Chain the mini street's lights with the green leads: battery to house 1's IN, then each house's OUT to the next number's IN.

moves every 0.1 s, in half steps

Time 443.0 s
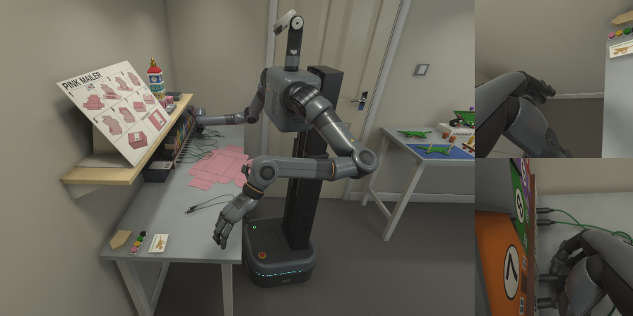C531 R420682644444583497541531586000t511540605i525557609m506545564r487542557e524633603 L498645379499600499581501559096t517513622i529394623m506393625r482393621e604607416

R473492491
hold
R473494491
R473498493
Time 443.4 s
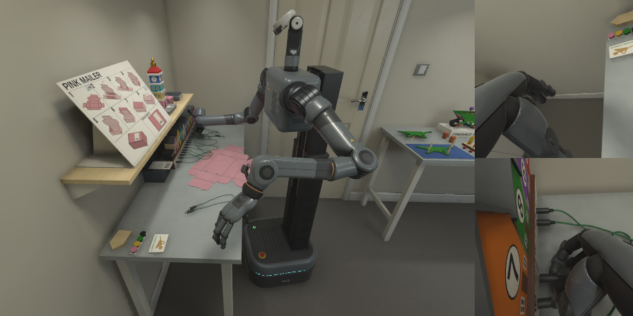C531 R420682644444583497541531586000t511540605i525557609m506545564r487542557e524633603 L498645379499600499581501559096t517513622i529394623m506393625r482393621e604607416

R473500493
hold
hold
R479500495t509517491i498479486
R486500498t511523485i498474479
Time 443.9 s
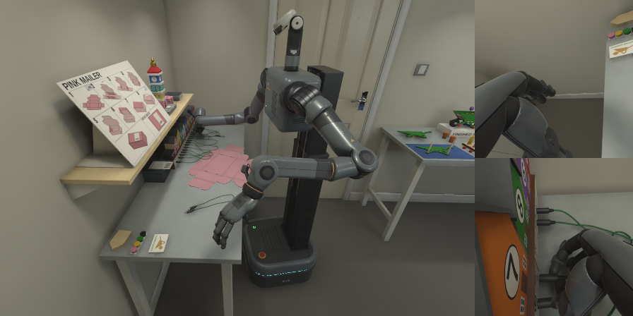C531 R420682644443582497541531586000t511540605i525557609m506545564r487542557e524633603 L498645379499600499581501559096t517513622i529394623m506393625r482393621e604607416

R492500499t511524484i498473478
R498498498r500501500
R498498496t510516490i498480485m500499502r500500502
R498500496t508502498i499493494m500499507r500498506 L498500500
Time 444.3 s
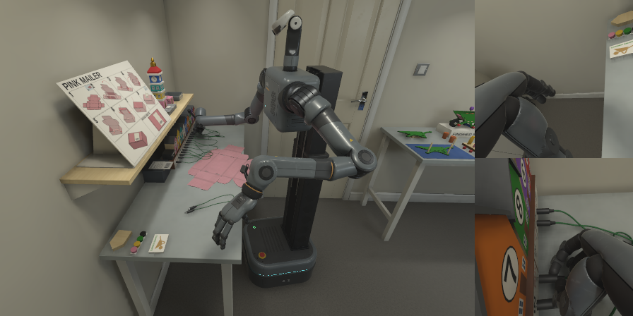C531 R421682645443582497540531586000t510541605i525556609m506545565r486543557e525633603 L497645379499600499581501559096t517513622i529394623m506393625r482393621e605607416

Rt506492502i500504499m500499509r500499507
R496498497t507490503i501506500m500499508r500499506
Rt506491502i501506500m500501507r500499505 L496502500
Rt503495501r500499503
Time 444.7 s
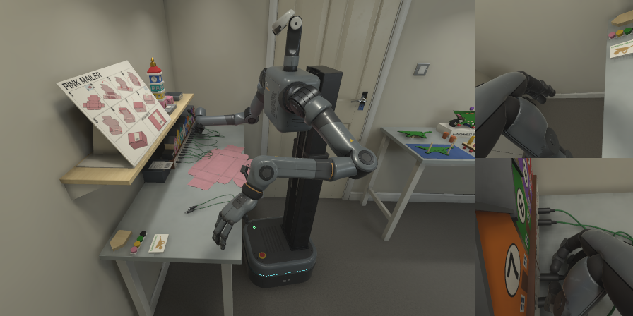C531 R420682644443582496539531587004t517532608i525562609m506543575r487541565e525633603 L497645379499600500581501559096t517513622i529394623m506393625r482393621e605607416

R502502502t500499500i500501500
Ri500499500 L500498500
R504496501
R504490500i500500501
